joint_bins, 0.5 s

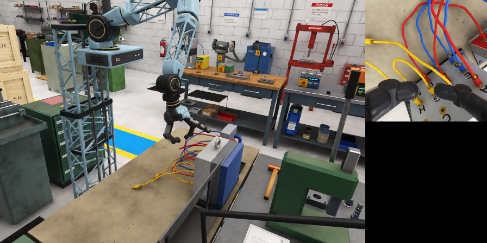R joints -6 63 -37 119 -75 -42 26, 608 -201 213, 25 10 -96, 71 65 25, 20, tips 0 -23 158, 30 125 157, 0 21 160, -30 125 157. Torso joints 878. Base. Camera 925 -1160 746, -29 87 -40, 94 34 5

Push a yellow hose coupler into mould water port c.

132 126 134 137 139 147 183 34 128 128 128 128 128 128 128 128 128 128 128 128 128 128 128 128
